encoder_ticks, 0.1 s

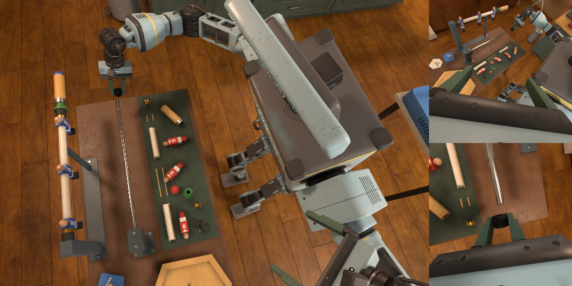R joints 74 60 -47 84 -94 81 -71, 552 -399 138, 20 33 -92, 98 -7 19, 30. L joints 55 101 27 120 -31 84 -2, 253 291 557, 37 -65 -66, -83 -55 8, 110. Torso joints 457. Base. Camera 446 239 1075, -19 -32 -93, -95 31 9
2890,2726,1513,3008,982,2975,1236,30,2675,3198,2350,3412,1690,3007,2029,110,457,0,0,2048

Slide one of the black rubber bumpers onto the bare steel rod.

2897,2713,1511,2997,975,2975,1235,27,2676,3198,2350,3412,1691,3007,2030,110,457,0,0,2048
